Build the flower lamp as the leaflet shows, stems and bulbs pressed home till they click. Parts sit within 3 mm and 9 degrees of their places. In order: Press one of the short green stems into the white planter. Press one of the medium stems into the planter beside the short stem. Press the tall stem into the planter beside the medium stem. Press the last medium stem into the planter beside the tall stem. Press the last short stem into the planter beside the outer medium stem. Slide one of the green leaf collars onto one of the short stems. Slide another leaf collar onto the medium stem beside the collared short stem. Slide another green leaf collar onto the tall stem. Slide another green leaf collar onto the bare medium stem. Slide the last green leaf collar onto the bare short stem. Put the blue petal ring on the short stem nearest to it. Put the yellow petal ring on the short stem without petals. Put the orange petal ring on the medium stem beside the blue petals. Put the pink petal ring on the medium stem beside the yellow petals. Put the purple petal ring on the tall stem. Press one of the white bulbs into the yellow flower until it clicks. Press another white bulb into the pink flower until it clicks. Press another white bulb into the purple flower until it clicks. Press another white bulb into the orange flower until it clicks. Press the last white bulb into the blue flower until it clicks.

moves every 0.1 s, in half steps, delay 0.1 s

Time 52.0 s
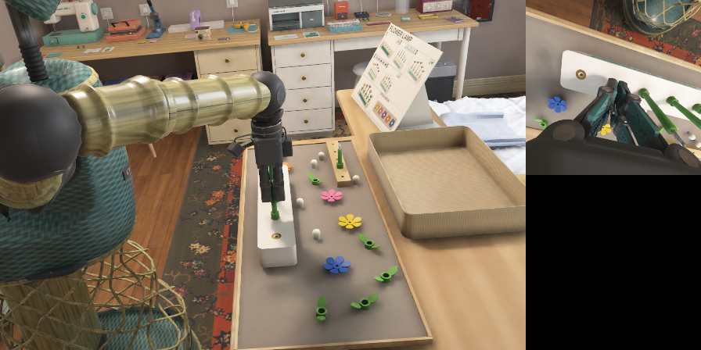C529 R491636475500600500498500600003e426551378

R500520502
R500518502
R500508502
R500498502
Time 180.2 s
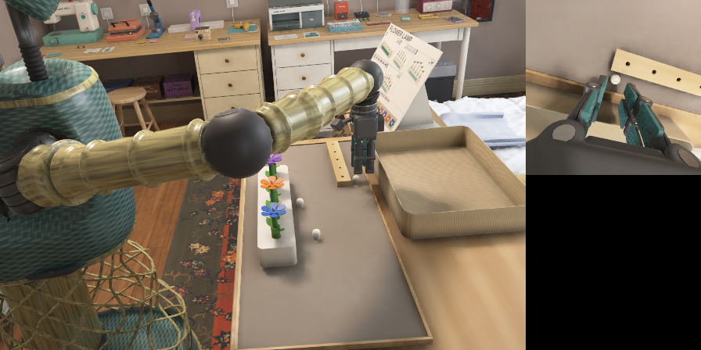C529 R549650526499600500499500600030e481583429

hold
hold
hold
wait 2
R498510500
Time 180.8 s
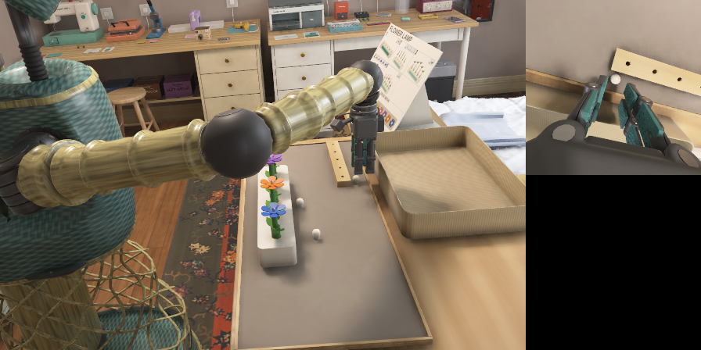C529 R549651526500600500499500600030e481583428

R496524499
R498534500
R500534500
R498522502
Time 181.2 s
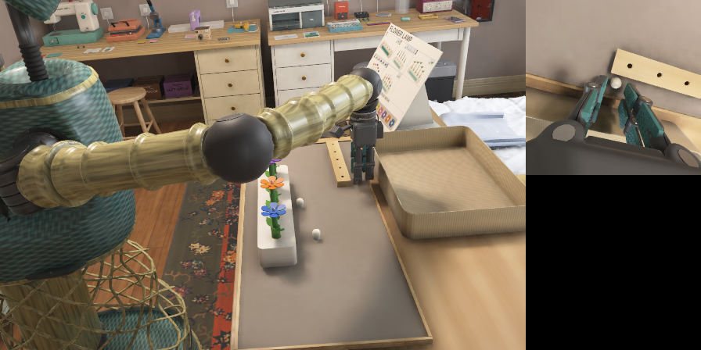C529 R549656526500600500499500600030e481585428

R498510502
R500502500
hold
R500500500498500500470
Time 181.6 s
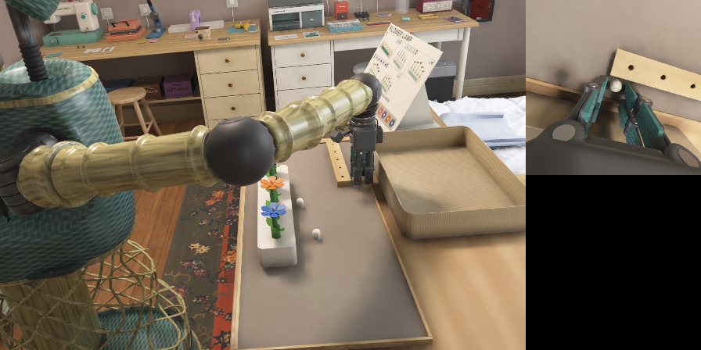C529 R549658526500600500499500600030e481586428

hold
hold
hold
hold
hold
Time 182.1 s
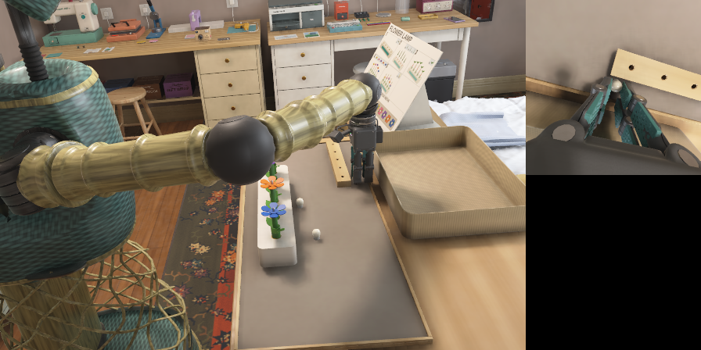C529 R549658526500600500499500600017e481586429

R500470500
R496440497
R476424488
R455426475e472468457
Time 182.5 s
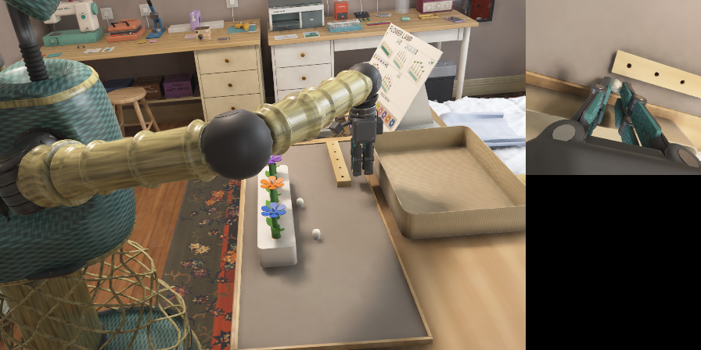C529 R548650526500600500499500600017e480583428

R439432462
R430440456
R426444456
R426446456
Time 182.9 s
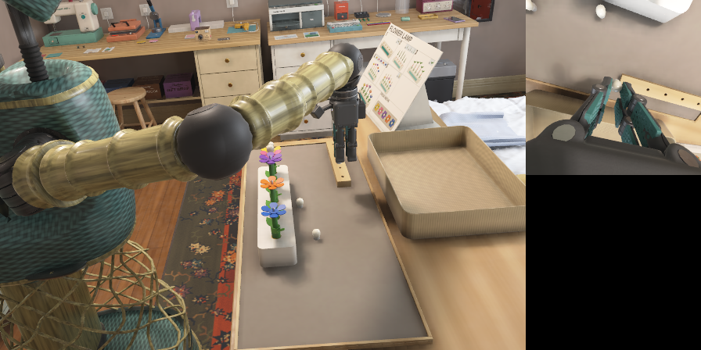C529 R535636517501600500499500600017e473576417

R424446453
R424446453
R424446455
R424446455
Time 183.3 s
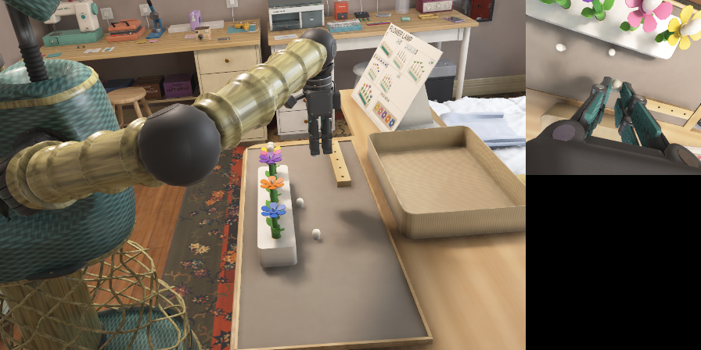C529 R519624507501600500499500600017e463570403

R428450456
R434454459
R441462464e462496459
R448470469
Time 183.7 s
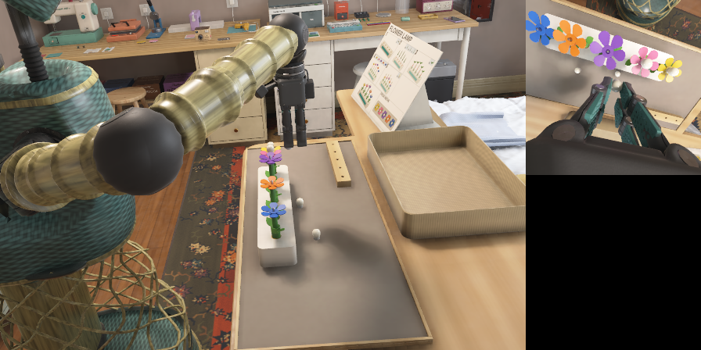C529 R504614498501600500499500600017e452566392

R457482475
R465492480
R478504488
R491510494
